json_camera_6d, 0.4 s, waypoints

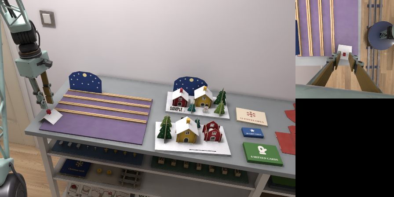R -485 15 1238, 6 84 54, -30 53 -79, 36. Camera 857, 5 -82 -57
{"arm": {"position": [-0.485, 0.015, 1.238], "rotation": [0.951, 0.116, -0.288, -0.304, 0.534, -0.789], "gripper": 0.036}}

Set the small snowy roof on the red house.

{"arm": {"position": [-0.490, 0.050, 1.264], "rotation": [0.952, 0.131, -0.276, -0.303, 0.531, -0.791], "gripper": 0.036}}
